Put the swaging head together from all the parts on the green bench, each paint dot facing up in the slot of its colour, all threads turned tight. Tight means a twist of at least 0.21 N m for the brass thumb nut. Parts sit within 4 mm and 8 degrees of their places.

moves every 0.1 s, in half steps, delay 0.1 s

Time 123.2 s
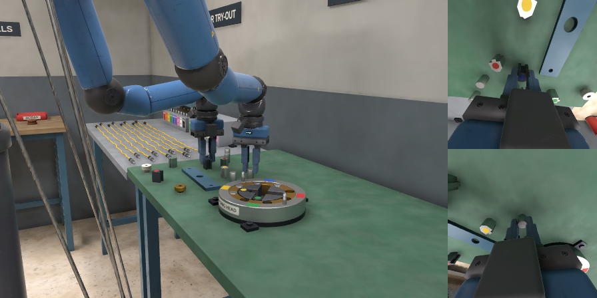C513 R519573506500600500595500469019e489498434 L488574536500600500408500461022e425517486

R519440448
R528436416
R536458391
R541484377
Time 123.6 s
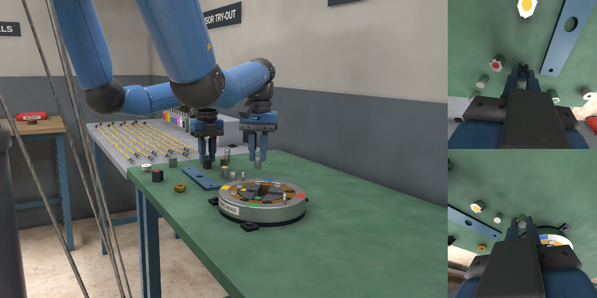C513 R524561493500600501595500469019e487506424 L487574536500600500408500461022e425517486

R542498372
R542502375
R539502385
R534502403
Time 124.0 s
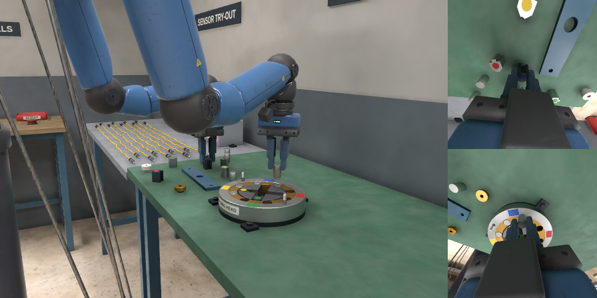C513 R534560465500600501595500468019e485514405 L488574536500600500408500461022e425517486

R524506436
R510510467
R503508487
hold
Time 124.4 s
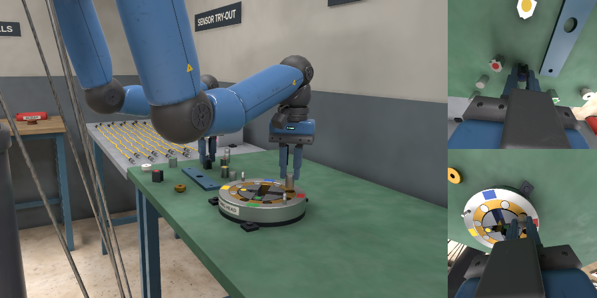C513 R538561453500600500595500469019e482516397 L488574536500600500408500461022e425517486

hold
hold
hold
R500502500
R500506500
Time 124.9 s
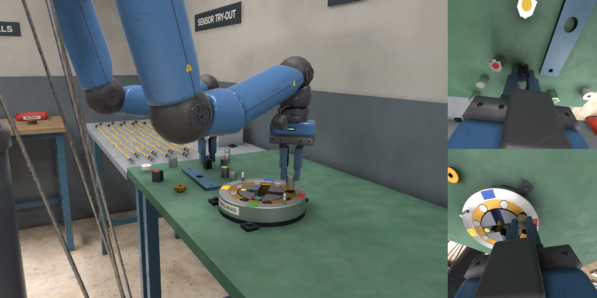C513 R538562453500600500595500469019e482517397 L488574536500600500408500461022e425517486

R500512500
R498516499
R498520499
R500522500
